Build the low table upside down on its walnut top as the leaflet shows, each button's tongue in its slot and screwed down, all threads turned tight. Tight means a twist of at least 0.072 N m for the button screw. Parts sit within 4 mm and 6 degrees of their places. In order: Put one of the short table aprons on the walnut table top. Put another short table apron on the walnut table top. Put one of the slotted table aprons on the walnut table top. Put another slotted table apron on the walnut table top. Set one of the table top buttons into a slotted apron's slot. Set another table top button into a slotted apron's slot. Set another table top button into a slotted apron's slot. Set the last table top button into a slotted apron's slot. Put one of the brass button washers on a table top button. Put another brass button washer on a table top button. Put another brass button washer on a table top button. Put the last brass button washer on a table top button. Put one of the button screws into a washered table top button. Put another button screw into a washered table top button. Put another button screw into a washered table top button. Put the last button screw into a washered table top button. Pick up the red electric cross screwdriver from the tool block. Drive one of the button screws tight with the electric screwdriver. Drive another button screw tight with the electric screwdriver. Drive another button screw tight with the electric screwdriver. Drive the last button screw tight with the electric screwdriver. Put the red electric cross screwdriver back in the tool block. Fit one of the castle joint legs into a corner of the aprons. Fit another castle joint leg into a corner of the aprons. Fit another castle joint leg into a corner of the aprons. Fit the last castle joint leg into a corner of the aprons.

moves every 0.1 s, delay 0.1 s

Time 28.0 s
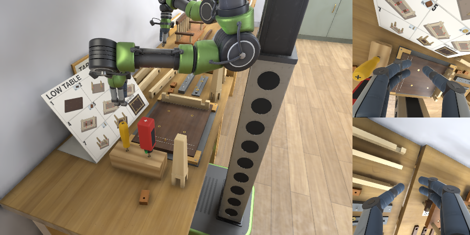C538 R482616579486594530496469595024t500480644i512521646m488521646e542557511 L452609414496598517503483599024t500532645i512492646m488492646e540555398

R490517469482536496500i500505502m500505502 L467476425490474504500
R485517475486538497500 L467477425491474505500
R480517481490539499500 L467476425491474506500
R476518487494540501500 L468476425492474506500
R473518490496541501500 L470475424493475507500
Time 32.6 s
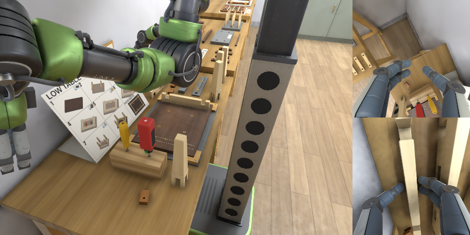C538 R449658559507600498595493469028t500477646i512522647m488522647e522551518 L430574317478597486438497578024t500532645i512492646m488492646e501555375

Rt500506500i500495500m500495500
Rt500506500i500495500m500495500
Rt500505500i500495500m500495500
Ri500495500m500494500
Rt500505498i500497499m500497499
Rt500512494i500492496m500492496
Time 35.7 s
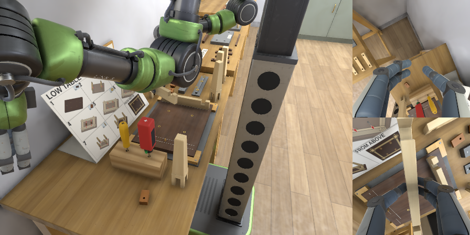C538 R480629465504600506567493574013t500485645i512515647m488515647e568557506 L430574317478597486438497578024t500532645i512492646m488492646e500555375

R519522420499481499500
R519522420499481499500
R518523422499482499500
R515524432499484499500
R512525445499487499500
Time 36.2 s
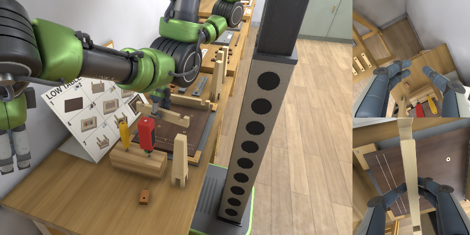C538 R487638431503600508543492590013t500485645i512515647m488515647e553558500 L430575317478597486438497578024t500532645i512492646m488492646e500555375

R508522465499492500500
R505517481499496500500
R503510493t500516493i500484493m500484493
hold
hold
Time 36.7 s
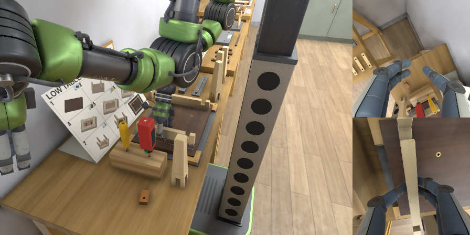C538 R490647416502600508532492594012t500485645i512515646m488515647e545558491 L430575317478597486438497578024t500532645i512492646m488492646e501555375

hold
hold
hold
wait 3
R501500501
R500502500
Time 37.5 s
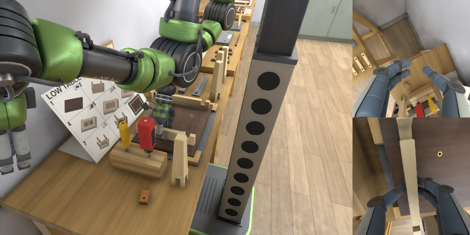C538 R490647416502600507532492594012t500485645i512515646m488515646e545558491 L430575317478597486438497578024t500532645i512492646m488492646e501555375

R500504500
R500505500
R501505500
R501505501
R501505501
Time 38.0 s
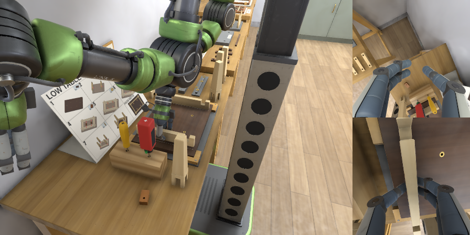C538 R490650416503600507532492594012t500485645i512515646m488515646e544557490 L430575317478597486438497578024t500532645i512492646m488492646e501555375

R501505501
R501505500
R501506500
R501504500
hold
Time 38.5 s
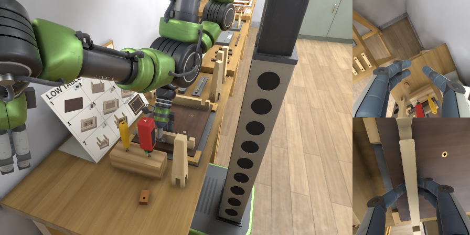C538 R490652416503600507532492594012t500485645i512514646m488515646e543557489 L430574317478597486438497578024t500532645i512492646m488492646e501555375

R501502501
hold
hold
R501499500
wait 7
Rt500511496i500489496m500489496
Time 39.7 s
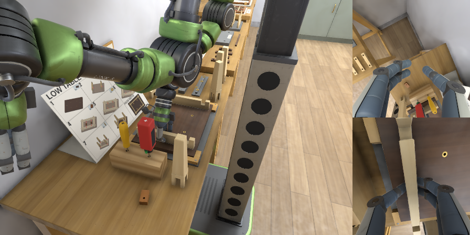C538 R490652416503600507532492594014t500484645i512515646m488515646e543557489 L430574317478597486438497578024t500532645i512492646m488492646e501555375

Rt500503499i500497499m500497499
Rt500499500i500501500m500501500
Rt500498500i500502500m500502500
R501500501t500497500i500503500m500503500
R501500501t500496500i500504500m500504500
Rt500493500i500507500m500507500
Rt500494500
Rt500495500
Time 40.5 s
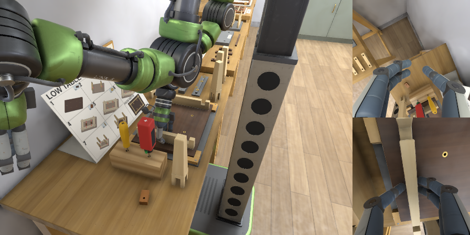C538 R490652416503600507532492594027t500478645i512522647m488522647e543557489 L430575317478597486438497578024t500532645i512492646m488492646e501555375

hold
hold
R501498501
R501493501
R501482501
R501472500
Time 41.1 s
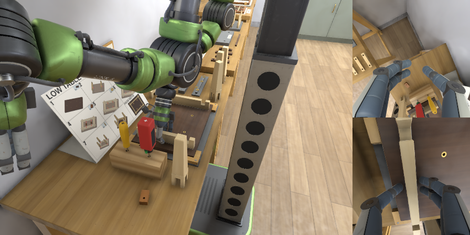C538 R490651416502600507532492594033t500474645i512524647m488524647e544557489 L430575317478597486438497578024t500532645i512492646m488492646e501555375

R502469501
R501473500
R501483501
hold
hold
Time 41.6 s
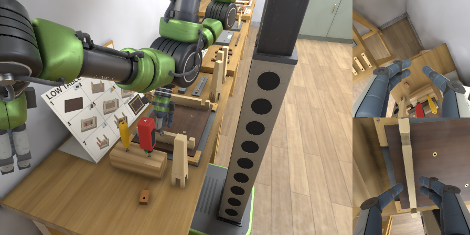C538 R490640416502600507532492594033t500474645i512524647m488524647e546558492 L430574317478597486438497578024t500532645i512492646m488492646e501555375

R501499500
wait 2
R501499502i500499500m500499500
R500499510500497500500t500502500i500498500m500498500
R498498522499493500500t500505499i500496499m500496499
R495497542499487500500t500501500i500499500m500499500
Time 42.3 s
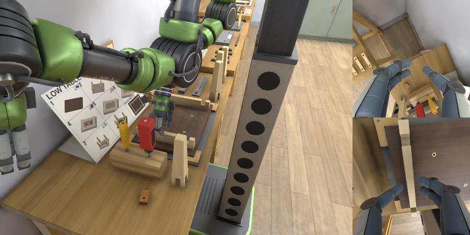C538 R490640417502600507532492595032t500475645i512524647m488524647e547558493 L430575317478597486438497578024t500532645i512492646m488492646e501555375

R493496560499481500500i500501500m500501500
R490496574499476500500t500498501
R489496580499473500500
R486497581499470500500
R483499581499468500500
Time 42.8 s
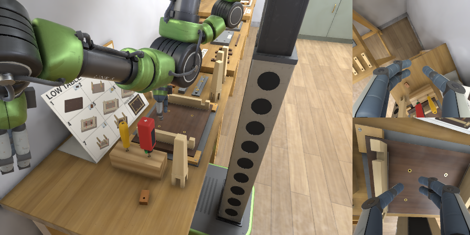C538 R486639441501600506505494600031t500475645i512523646m488523646e555558501 L430574317478597486438497578024t500532645i512492646m488492646e501555375

R481501582500467500500
R479502582500466501500
R479502583501465501500
R479502583501465501500
R478502583502466501500
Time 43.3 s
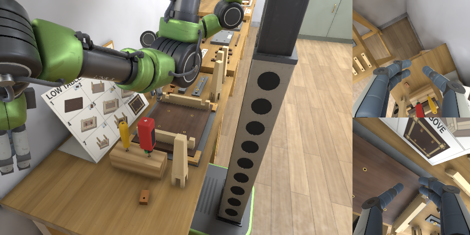C538 R478639475497600504458495591031t500475646i512523646m488523646e554558499 L430575317478597487438497578024t500532645i512492646m488492646e501555375

R477503583502468501500
R476503582503471502500
R475502582504474503500
R476501583505476503500
R479500583504477502500
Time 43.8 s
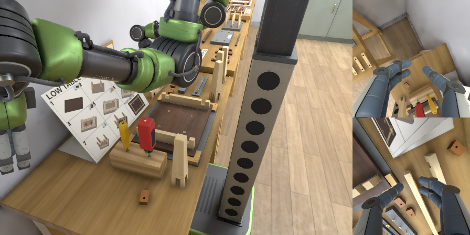C538 R468640509492600503423492564031t500475646i512523646m488523646e539557502 L430575317478597486438497578024t500532645i512492646m488492646e501555375

R485501579503478500500
R490502571502480498500
R496503554502484497500
R499504536502489497500
R501503518
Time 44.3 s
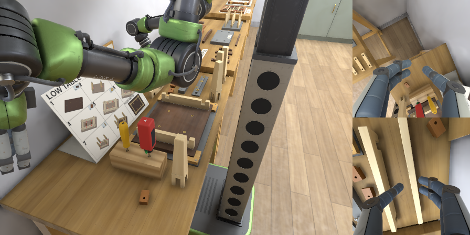C538 R461641540491600502408491538031t500475646i512523646m488523646e523553512 L430574317478597486438497578024t500532645i512492646m488492646e501555375

R501501507501498499500
hold
hold
hold
hold
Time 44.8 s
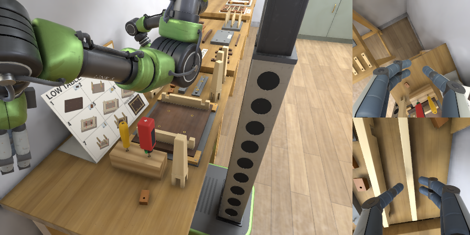C538 R461642544493600503406492533031t500475646i512523646m488523646e520552514 L430574317478597486438497578024t500532645i512492646m488492646e501555375

R501500501
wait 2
R502505501
R502511501
R502519502500499500500
R502524502
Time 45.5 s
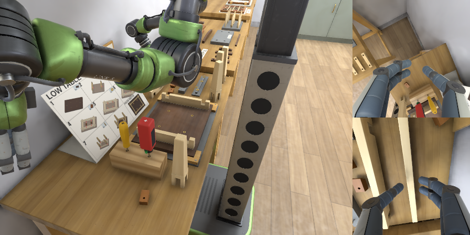C538 R461644545493600503406492533031t500475646i512523646m488523646e520551515 L430574317478597486438497578024t500532645i512492646m488492646e501555375

R502525502
R502523501
R501516501
R501510500
R501505500
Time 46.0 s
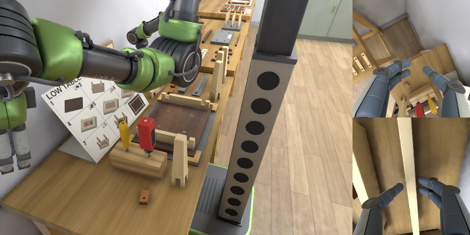C538 R461654545493600503406493532031t500475646i512523646m488523646e513548518 L430574317478597486438497578024t500532645i512492646m488492646e501555375

hold
hold
hold
Rt500505500i500496500m500496500
Rm500495500
Rt500505500i500496500
